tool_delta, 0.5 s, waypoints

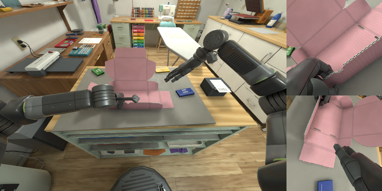R 239 341 408, 28 96 -10, -90 29 31, 29, tips 56 104 74, 26 143 97, 4 154 102, -18 145 97, -40 122 86. L -111 440 299, -1 100 -6, 1 -6 -100, 0, tips 17 -46 120, 22 -59 124, 4 -60 124, -13 -60 121, -28 -60 109. Base. Head -9 39. Camera 467, 2 74 67, 100 -2 0

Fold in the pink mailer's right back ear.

R500500500500500500499t500500500i500501500m500500500r500500500l499502498 L508507506496501488500t503474485i498520492m500510496r500504498l500502500 B500500500
